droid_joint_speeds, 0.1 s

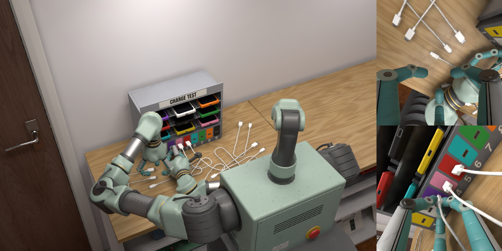R joints 39 -6 -74 72 -22 -95 -63, 616 75 48, 99 -15 -7, -8 -1 -100, 2, tips 0 -11 144, 4 7 143, -5 7 144. L joints 64 34 -58 102 126 -141 -92, 500 188 88, 0 0 -100, 91 -42 0, 48, tips 0 32 133, 28 -16 133, -28 -15 133. Torso joints 392. Base. Camera -544 495 1253, 69 -30 -66, -42 -91 -3

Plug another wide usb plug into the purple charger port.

[0.00, 0.00, 0.00, 0.00, 0.00, 0.00, 0.00, 0.76, 0.000, -0.076, 0.071, 0.080, 0.055, 0.120, -0.085, 0.055, 0.125, 0.00, 0.01, -0.02, 0.00, -0.02, 0.04, 0.10, 0.66, 0.000, 0.000, 0.000, 0.000, 0.000, 0.000, 0.000, 0.000, 0.000, 0.000, 0.000, 0.000, 0.00]
